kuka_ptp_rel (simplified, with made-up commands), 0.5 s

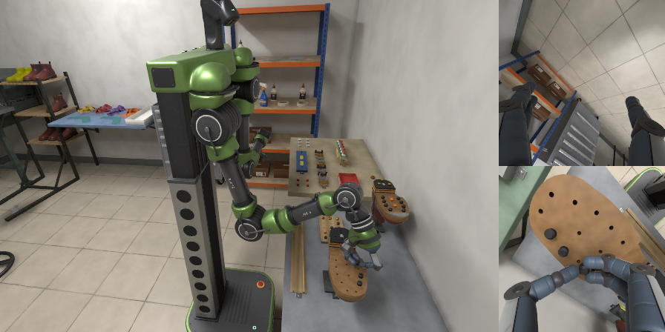R joints 9 9 117 -21 -91 -153, 525 -333 1024, 0 0 -100, -73 68 0, 5, tips 0 -12 129, 12 10 130, -12 10 130. L joints 79 -14 117 -28 -108 -33, 83 564 885, -2 48 -88, -70 -63 -33, 126, tips 0 75 145, 12 -74 147, -12 -74 147. Torso joints 698. Base. Camera 306 -954 1703, -16 86 -48, 99 16 -3

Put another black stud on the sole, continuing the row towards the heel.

R: PTP_REL {A1 0.68, A2 0.31, A3 -1.21, A4 0.39, A5 1.03, A6 -0.20}
R: GRIP(2.8)
